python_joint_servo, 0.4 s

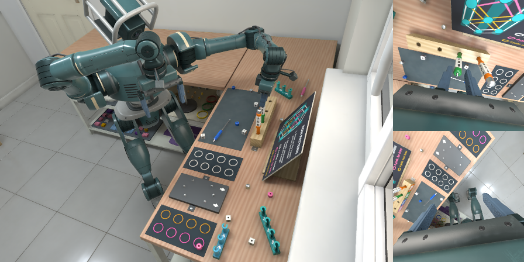R joints 134 13 -102 79 -48 97 -116, 416 -17 1100, 0 0 -100, 0 -100 0, 110. L joints 92 72 -78 99 100 -107 68, 410 383 921, -11 -8 -99, 62 -78 0, 30. Torso joints 272. Base. Camera 1105 -186 1638, -68 25 -69, 46 88 -13
right.servo_j([2.333, 0.220, -1.779, 1.376, -0.841, 1.700, -2.018])
right.gripper.move(0.110)
left.servo_j([1.603, 1.252, -1.360, 1.723, 1.752, -1.869, 1.183])
left.gripper.move(0.030)
torso.move(0.272)
base.move(0.000, 0.000, 0.000)

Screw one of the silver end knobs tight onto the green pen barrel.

right.servo_j([2.333, 0.219, -1.780, 1.374, -0.840, 1.700, -2.018])
left.servo_j([1.622, 1.222, -1.346, 1.653, 1.723, -1.907, 1.050])
